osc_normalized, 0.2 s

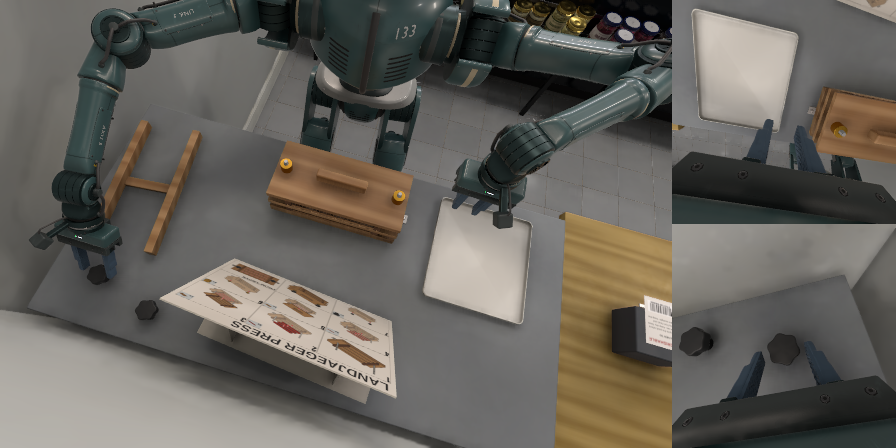R 643 -501 41, 56 -4 -82, -8 -100 0, 56. L 388 258 201, 0 0 -100, -12 -99 0, 30. Base. Camera 729 18 835, -36 -2 -93, -20 98 6

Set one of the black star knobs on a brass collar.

[0.056, -0.007, -0.087, 0.000, 0.000, 0.000, -0.02, 0.000, 0.000, 0.000, 0.000, 0.000, 0.000, 0.45, 0.000, 0.000, 0.000]
